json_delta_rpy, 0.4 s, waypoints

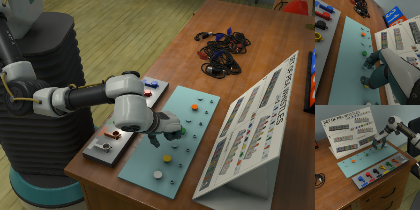R 550 -397 62, 4 6 -100, 70 71 7, 28, tips 15 25 124, 23 68 125, 7 68 125, -10 40 66, -21 39 59. Camera 570 -971 701, -5 75 -66, 100 7 0

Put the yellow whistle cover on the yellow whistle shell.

{"arm": {"position": {"x": 13.2, "y": -36.5, "z": -14.8}, "rotation": {"roll": -1.1, "pitch": 0.2, "yaw": -6.0}, "thumb": {"thumb_x": 0.1, "thumb_y": 0.0, "thumb_z": 0.0}, "index": {"index_x": 0.0, "index_y": -0.1, "index_z": 0.0}, "middle": {"middle_x": 0.0, "middle_y": 0.6, "middle_z": -0.1}, "ring": {"ring_x": 0.0, "ring_y": -0.1, "ring_z": -0.1}, "little": {"little_x": 0.2, "little_y": -0.1, "little_z": 0.0}}}
